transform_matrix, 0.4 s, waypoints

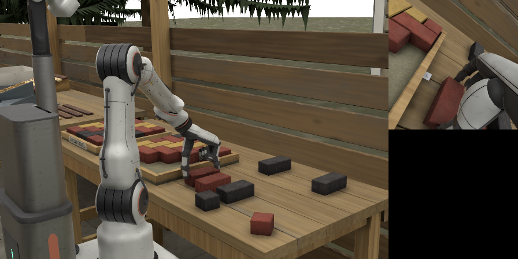R 516 264 48, 0 -1 -100, 100 -9 0, 76, tips 21 0 177, 22 133 179, 9 62 92, -14 59 82, -30 59 74. Base. Camera -478 -1096 630, 56 79 -25, 81 -59 -3
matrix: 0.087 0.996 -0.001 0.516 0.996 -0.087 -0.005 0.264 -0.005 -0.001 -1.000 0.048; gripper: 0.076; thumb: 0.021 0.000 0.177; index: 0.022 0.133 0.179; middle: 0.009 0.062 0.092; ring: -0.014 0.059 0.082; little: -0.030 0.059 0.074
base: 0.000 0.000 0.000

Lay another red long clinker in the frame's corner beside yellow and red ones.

matrix: 0.087 0.996 -0.001 0.513 0.996 -0.087 -0.004 0.275 -0.004 0.000 -1.000 0.110; gripper: 0.061; thumb: 0.022 0.039 0.176; index: 0.023 0.096 0.179; middle: 0.009 0.063 0.090; ring: -0.014 0.061 0.079; little: -0.030 0.059 0.073
